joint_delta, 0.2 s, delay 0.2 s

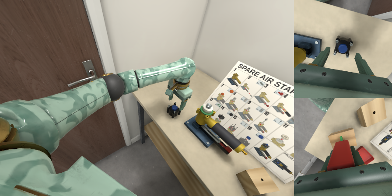R joints 101 91 -105 132 -127 100 -102, 314 -383 159, -1 1 -100, 92 40 -1, 42. L joints 71 15 -66 65 98 -114 53, 569 112 86, 1 0 -100, 48 88 0, 72. Torso joints 353. Base. Camera 131 38 569, 60 33 -73, 49 -87 0

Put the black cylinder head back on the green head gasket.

R500504502506496499503490 L460479497445429576439500 B500500500
